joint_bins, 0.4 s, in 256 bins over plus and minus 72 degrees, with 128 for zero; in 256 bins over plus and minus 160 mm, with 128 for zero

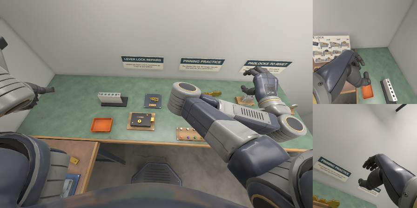R joints -25 69 110 123 24 -99 -95, 478 -358 354, 76 -4 -65, 64 -3 76, 41, tips 15 21 124, 21 75 125, 4 79 125, -12 80 122, -27 82 109. L joints 99 95 -66 142 63 -106 148, 333 402 417, 62 4 -78, 16 -98 8, 12, tips 17 -27 107, 18 -65 108, 6 -43 74, -10 -40 66, -21 -39 60. Torso joints 773. Base. Head 3 58. Camera 102 5 739, 53 3 -85, 5 -100 0

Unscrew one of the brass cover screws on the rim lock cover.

128 128 128 128 128 128 128 134 128 128 128 128 128 128 128 128 128 128 128 128 128 128 128 128 128 128 128 128 128 128 16 128 126 128 128 128 128 128 128 128 127 128 128 128 127 128 128 128 128 128 128 128
